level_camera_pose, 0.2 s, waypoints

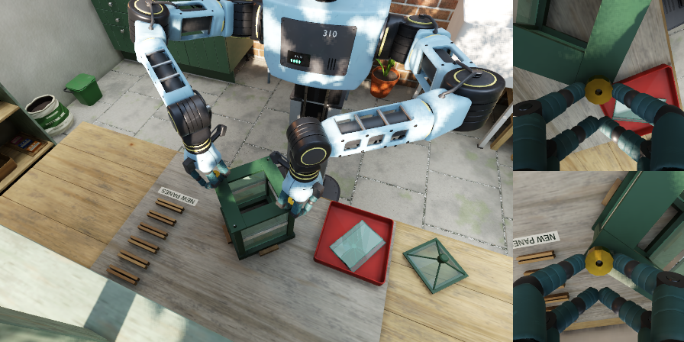R -150 589 413, 0 100 0, 84 0 -54, 22, tips 18 -18 130, 19 20 130, -19 7 126, -19 -7 127. L 74 588 330, 0 100 -1, 73 0 68, 22, tips 18 19 131, 19 -19 131, -19 -7 127, -19 7 127. Camera 810, -4 80 59, 100 5 0
R462647353500600500584500446022t500500500i500500500m500500500r500500500 L519647333500600499573500568022t500500500i500500500m500500500r500500500

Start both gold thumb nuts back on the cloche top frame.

R465647353500600500600500502030t500494500i500504500m500505501r500495501 L520647335501600500524500597029t500505500i500495500m500495500r500505500
